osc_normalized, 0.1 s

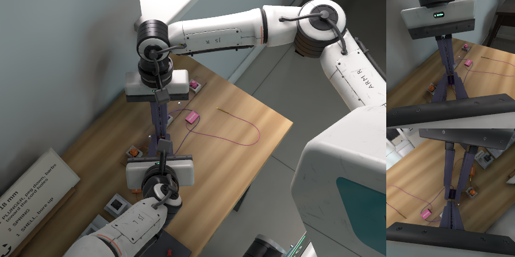R 520 -122 33, -17 18 -97, 74 67 0, 2. L 497 -97 42, 51 -56 -65, -74 -68 0, 19. Base. Camera 220 162 907, 25 -35 -90, -78 -63 2

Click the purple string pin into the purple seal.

[0.000, 0.000, 0.000, 0.000, 0.000, 0.000, 1.00, 0.009, -0.011, -0.003, 0.000, 0.000, 0.000, 1.00, 0.000, 0.000, 0.000]
